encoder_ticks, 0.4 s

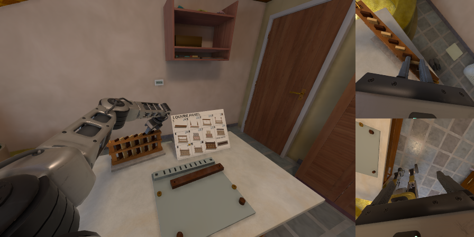R joints 123 58 -87 120 -59 107 -113, 320 -220 411, 0 0 -100, 0 -100 0, 110. L joints 95 50 -121 48 -108 79 103, 503 614 194, -11 60 -79, 99 17 -1, 24. Torso joints 478. Base. Head 39 25. Camera 112 58 584, 70 57 -42, 63 -78 0
3443,2708,1055,3409,1377,3263,760,110,3128,2621,674,2598,824,2944,3225,24,478,0,0,2048,2492,2331

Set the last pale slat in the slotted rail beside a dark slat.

3443,2707,1055,3408,1377,3263,760,110,3122,2621,674,2600,823,2940,3231,17,478,0,0,2048,2492,2332
